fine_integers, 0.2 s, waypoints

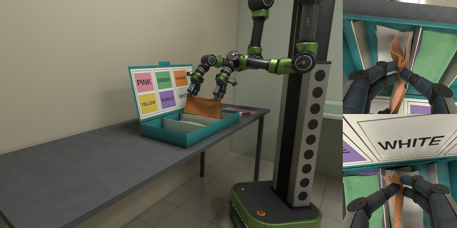R 542 -124 175, 23 -26 -94, -72 -69 2, 0, tips 0 -8 142, 12 8 145, -12 9 145. L 421 21 175, 17 -20 -97, 72 69 -2, 0, tips 0 8 142, 12 -8 144, -12 -8 144. Base. Camera 840 1291 399, -12 -97 -23, -99 12 0
54152,-12358,17541,27206,-11506,4701,0,0,-779,14197,1151,828,14468,-1152,878,14459,42117,2113,17525,11311,26706,-1763,0,0,772,14169,1152,-850,14363,-1151,-786,14414,0,0,0

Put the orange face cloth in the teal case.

54951,-11469,15680,27222,-11514,4740,0,0,1329,12923,1151,-933,13567,-1151,-916,13575,42836,2818,15675,11309,26683,-1746,11,0,-1382,12880,1151,745,13651,-1151,894,13596,-10,-6,-1
